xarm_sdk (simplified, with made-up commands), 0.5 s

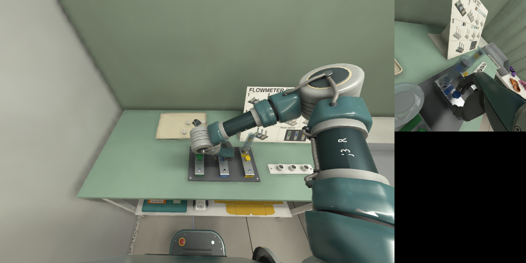R 434 -102 939, 0 0 -100, 35 -94 0, 33, tips 15 23 125, 24 71 125, 7 71 126, -10 40 66, -21 39 60. Base. Camera 131 -1 1478, 64 1 -77, 2 -100 0
arm.set_servo_cartesian([433.5, -102.1, 939.5, 179.7, -0.2, 20.4])
arm.set_gripper_position(292)
arm.move_thumb(15.1, 22.7, 124.7)
arm.move_index(24.2, 70.5, 125.2)
arm.move_middle(6.6, 70.9, 125.6)
arm.move_ring(-9.7, 40.0, 66.1)
arm.move_little(-20.9, 39.4, 59.8)
base.move(0.0, 0.0, 0.0)

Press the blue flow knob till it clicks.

arm.set_servo_cartesian([431.8, -97.6, 928.7, 179.8, -0.1, 20.4])
arm.set_gripper_position(296)
arm.move_thumb(15.3, 22.8, 124.7)
arm.move_index(24.2, 70.6, 125.2)
arm.move_middle(6.7, 70.8, 125.6)
arm.move_ring(-9.8, 40.1, 65.9)
arm.move_little(-20.7, 39.5, 59.9)
base.move(0.2, 0.0, 0.0)
